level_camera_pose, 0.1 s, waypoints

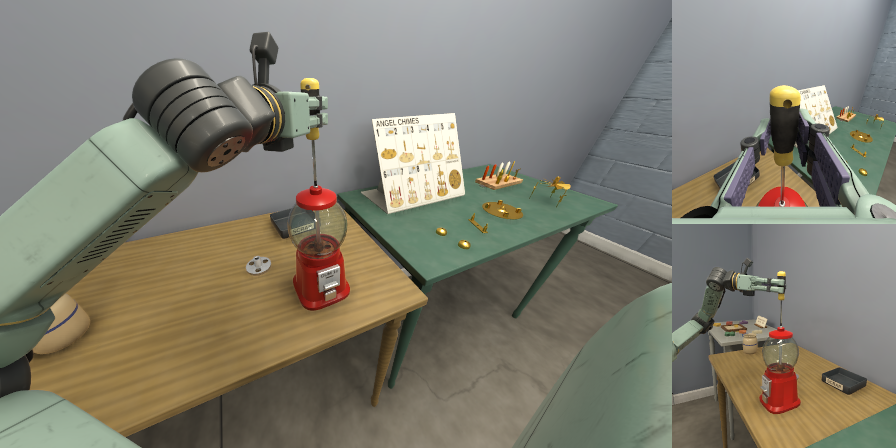R -47 52 453, 31 8 95, 95 -2 -31, 31. Base. Camera 522, 0 55 84, 100 0 0
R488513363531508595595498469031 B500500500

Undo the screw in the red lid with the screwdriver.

R489512363516509598599498484019
